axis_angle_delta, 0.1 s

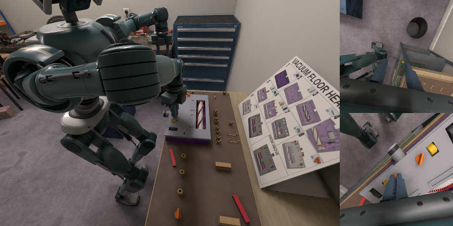R 369 -43 70, 0 0 -100, 48 87 0, 4. L 260 346 165, 0 1 -100, 100 0 0, 40. Base. Camera 430 -528 507, -13 74 -66, 99 14 -4

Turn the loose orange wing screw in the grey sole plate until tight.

right position: 0.0 0.1 0.0; rotation: 0.01 -0.03 -1.00 17.8; gripper: 0.0
left position: 0.0 0.0 0.0
base: 0.0 0.0 0.0
